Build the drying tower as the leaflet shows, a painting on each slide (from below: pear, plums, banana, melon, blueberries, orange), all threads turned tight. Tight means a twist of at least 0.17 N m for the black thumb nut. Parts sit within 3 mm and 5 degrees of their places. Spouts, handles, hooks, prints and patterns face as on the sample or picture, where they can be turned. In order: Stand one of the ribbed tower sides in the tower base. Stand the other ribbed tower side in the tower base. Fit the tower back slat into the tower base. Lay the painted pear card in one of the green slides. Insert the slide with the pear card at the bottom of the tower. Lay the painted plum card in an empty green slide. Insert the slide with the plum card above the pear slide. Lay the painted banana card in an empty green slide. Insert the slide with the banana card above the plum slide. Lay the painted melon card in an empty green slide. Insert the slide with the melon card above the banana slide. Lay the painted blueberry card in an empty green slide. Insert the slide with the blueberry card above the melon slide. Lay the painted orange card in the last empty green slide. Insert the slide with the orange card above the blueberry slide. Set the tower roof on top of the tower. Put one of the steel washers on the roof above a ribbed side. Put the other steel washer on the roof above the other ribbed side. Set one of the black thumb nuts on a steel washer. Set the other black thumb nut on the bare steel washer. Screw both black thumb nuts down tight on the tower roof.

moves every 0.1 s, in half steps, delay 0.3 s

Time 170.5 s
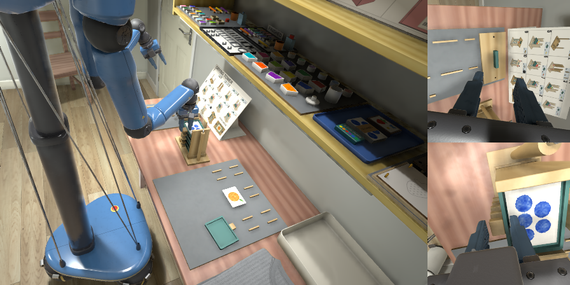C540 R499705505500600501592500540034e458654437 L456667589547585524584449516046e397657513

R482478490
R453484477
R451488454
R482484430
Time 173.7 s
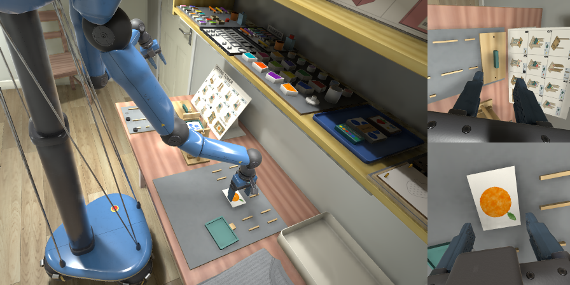C540 R566730431500600500589500545078e491644422 L456667589547585524584449516046e397657513

hold
R500522500
R500542500
R500538500
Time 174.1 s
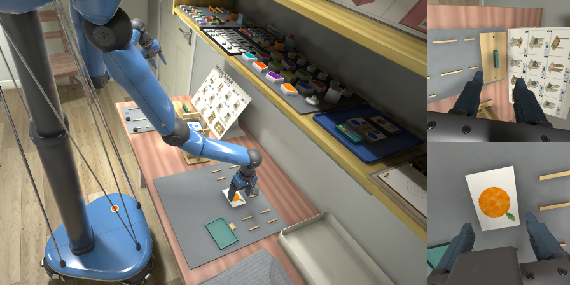C540 R566730431500600500589500545078e492644422 L456667589547585524584449516046e397657513

R502526501
hold
R500502500
hold
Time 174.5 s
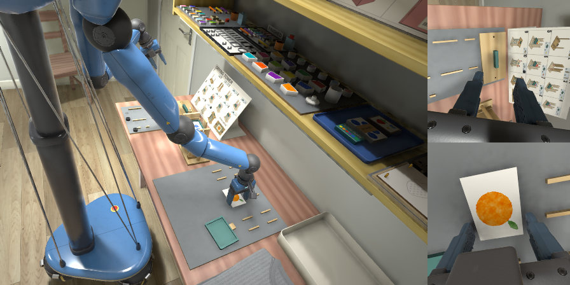C540 R567738431500600500589500545078e497640423 L456667589547585524584449516046e397657513

R498498499500500500497
hold
R500500500500500500496
hold
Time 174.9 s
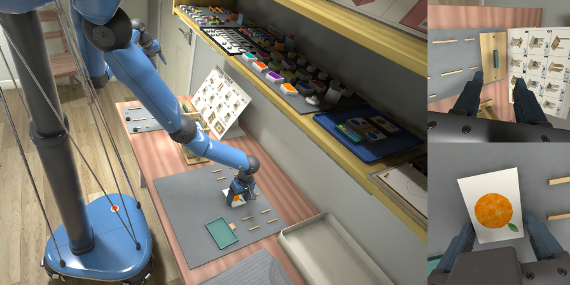C540 R566738431500600500589500545078e497640423 L456667589547585524584449516046e397657513

R500500500500500500497
hold
R500500500500500500497
hold
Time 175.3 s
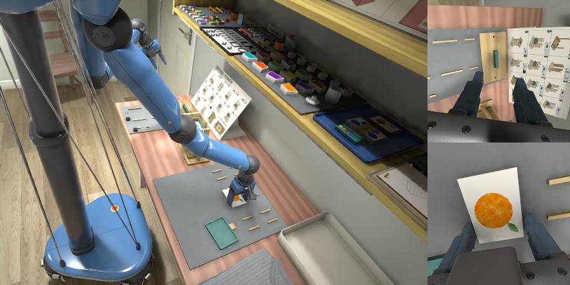C540 R566738431500600500589500545071e497640423 L456667589547585524584449516046e397657513

R500498500
hold
hold
hold
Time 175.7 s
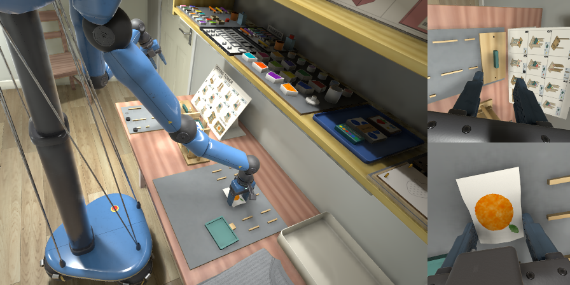C540 R567738431500600500589500545069e497640423 L456667589547585524584449516046e397657513

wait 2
R498500499
hold
R498498499
hold
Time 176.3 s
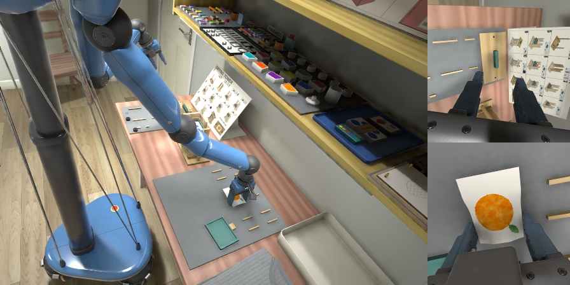C540 R566738431500600500589500545069e497640423 L456667589547585524584449516046e397657513

hold
R499478498
R493458489500504500500
R474466461503518503500
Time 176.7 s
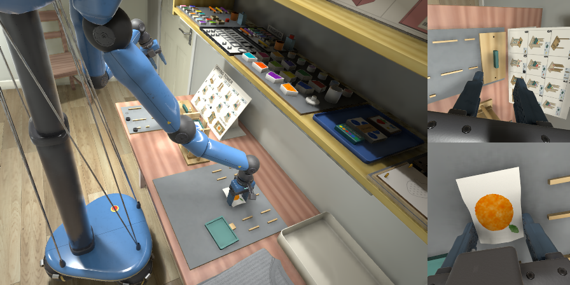C540 R566738431500600500589500545069e497641423 L456667589547585524584449516046e397657513

R455482430505530506500
R445490414506534506500
R443494412506536506500
R443496412506538506500
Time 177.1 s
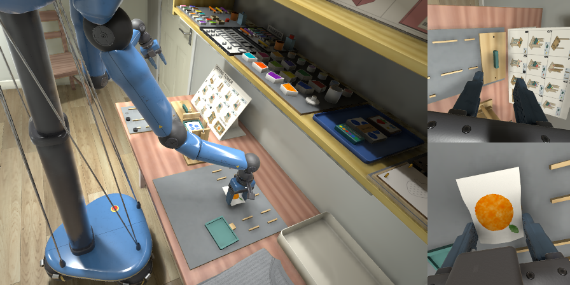C540 R561731423498600502594501534069e486647419 L456667589547585524584449516046e397657513

R447494415506536508500
R456496432504528507500
R469498451503526505500
R485498474498550506500
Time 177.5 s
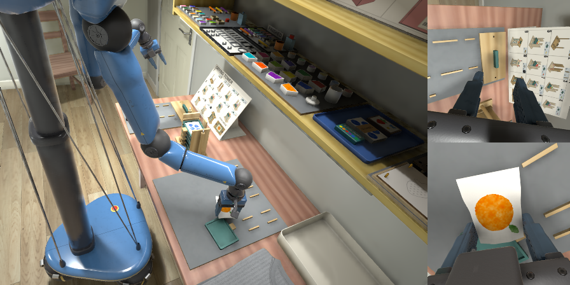C540 R547730401494599509600506504069e475651412 L456667589547585524584449516046e397657513

R496498493495578509500
R500500500495592511500
R500500500493594510500
R500500500493594510500
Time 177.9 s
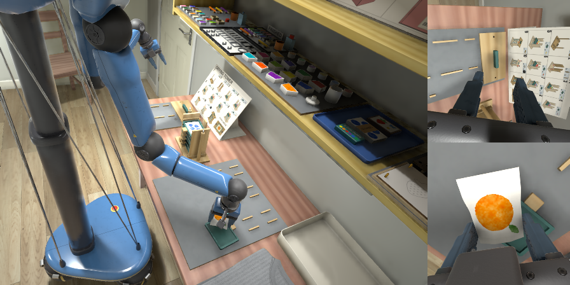C540 R544729397494599511591510459069e473652410 L456667589547585524584449516046e397657513

R499500502495594511500
R500498500495594511500
R500498500493594508500
R500500500493594508500
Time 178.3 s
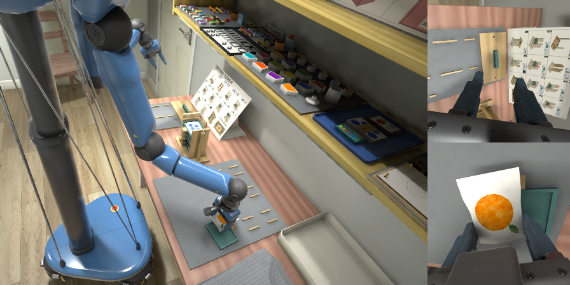C540 R544730397493599511548513413069e473652410 L456667589547585524584449516046e397657513

R500500500495594511500
R500500500495594511500
R500500500495594511500
R500500500493594508500
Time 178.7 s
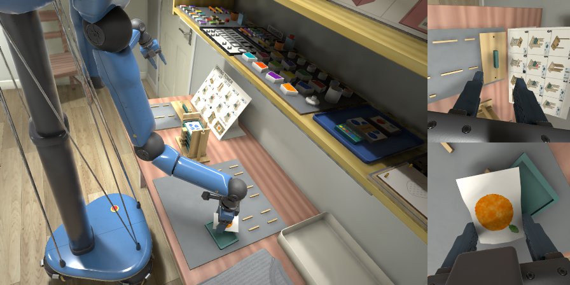C540 R544729397493599511478509403069e473652410 L456667589547585524584449516046e397657513

R500498500493586508500
R498500499496552505500
R500500500499518502500
hold
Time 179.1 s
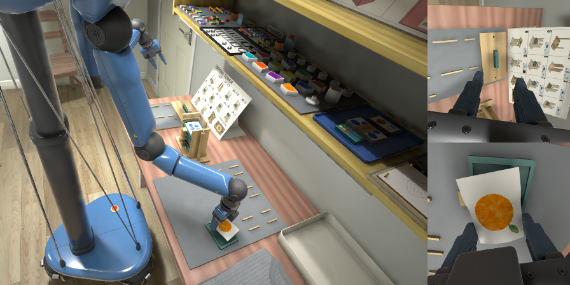C540 R544730397494599510420501440069e473652410 L456667589547585524584449516046e397657513

hold
R501518498500500500500
R501534498
R498532499
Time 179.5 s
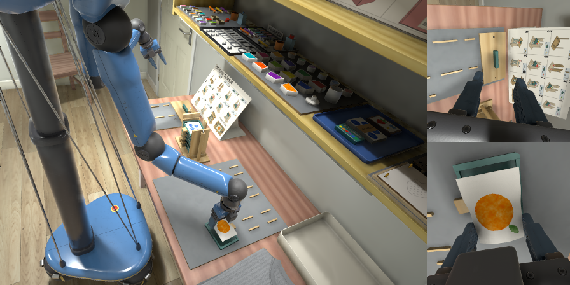C540 R544730397494599511415500447069e473652410 L456667589547585524584449516046e397657513

R500520500500500500507
R500510500
hold
hold
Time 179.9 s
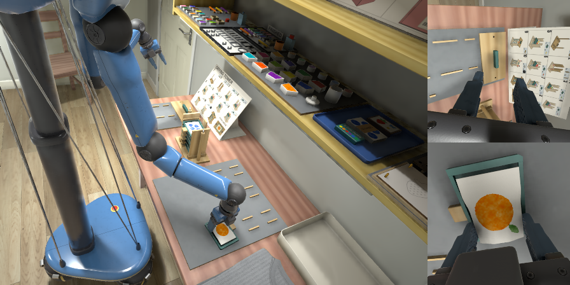C540 R544736397493599511415500447069e475651409 L456667589547585524584449516046e397657513

hold
hold
R519482500495500496460
R539466502491500495460
R563478507488500492460
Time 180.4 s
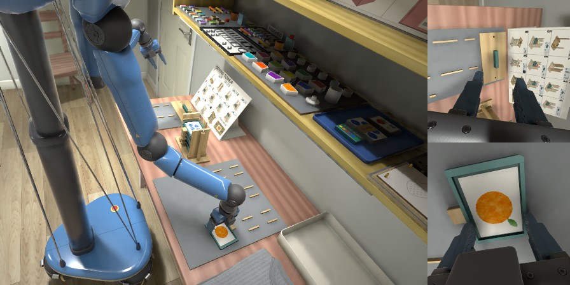C540 R544736397493599511415500447076e475651409 L456667589547585524584449516046e397657513

R576498511484500491460
R552504508489500495472
R518500503497500497500
R500500500
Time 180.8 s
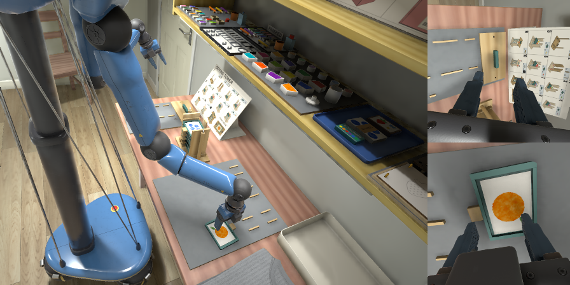C540 R555732397498600503415500447052e483648410 L456667589547585524584449516046e397657513

hold
hold
hold
hold
